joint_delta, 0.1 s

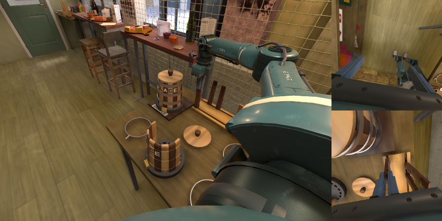R joints 87 71 -93 54 -87 85 -19, 448 -624 1022, 0 0 -100, 3 -100 0, 7. L joints -6 124 23 95 126 -100 17, 372 412 1297, 0 0 -100, 0 -100 0, 110. Torso joints 489. Base. Head -43 41. Camera 91 -57 1424, 55 -51 -66, -68 -73 0

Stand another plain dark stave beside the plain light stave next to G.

R503501501501498504500493 B500500500 E501500
